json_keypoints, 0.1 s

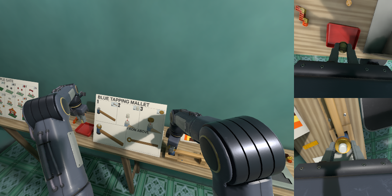R 447 -20 80, 0 0 -100, -98 20 0, 39. L 477 555 100, 0 0 -100, 0 -100 0, 19. Base. Camera 57 24 681, 78 20 -60, 25 -97 0
{"right": {"points": [446.9, -20.4, 199.9, 475.7, -25.8, 79.8, 417.6, -14.0, 80.0]}, "left": {"points": [477.6, 555.8, 220.4, 477.2, 535.9, 100.5, 477.1, 574.4, 100.3]}, "base": [0.0, 0.0, 0.000]}

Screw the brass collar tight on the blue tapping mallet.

{"right": {"points": [446.8, -19.8, 199.4, 480.7, -29.2, 79.4, 412.7, -11.2, 79.4]}, "left": {"points": [477.5, 555.5, 220.4, 477.2, 544.9, 100.4, 477.1, 565.3, 100.4]}, "base": [0.1, 0.1, 0.000]}
